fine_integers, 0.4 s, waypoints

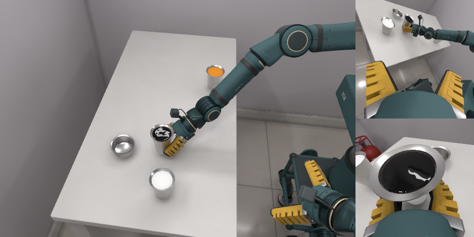R 797 119 49, 71 51 -48, 59 -81 0, 52. L 469 364 279, 49 -66 -56, -52 -74 42, 87. Camera 675 691 840, 8 -66 -75, -99 -13 1
79750,11866,4913,-23416,-7573,-13908,5207,46901,36419,27915,22850,-4630,9173,8696

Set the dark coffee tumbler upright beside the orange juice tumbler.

77095,7892,5286,-23344,-7643,-13928,3846,46880,36417,27922,22850,-4630,9175,8702
